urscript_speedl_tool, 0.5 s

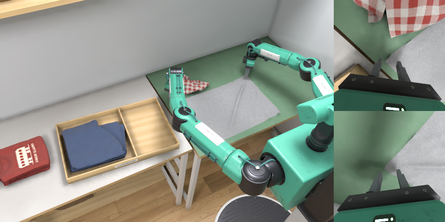R 554 1339 1471, -1 100 0, -23 0 -97, 42. L 78 1347 1226, 1 100 0, 91 -1 -40, 42. Base. Camera 2166, 2 76 64, 100 -3 0

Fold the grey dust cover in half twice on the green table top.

speedl(in_tool([-0.012, 0.012, 0.015, 0.01, 0.00, -0.61]), a=5) # right
rq_move(158) # right
speedl(in_tool([0.016, 0.013, 0.012, 0.00, 0.00, 0.59]), a=5) # left
rq_move(157) # left
set_base([0.000, 0.000, 0.000])
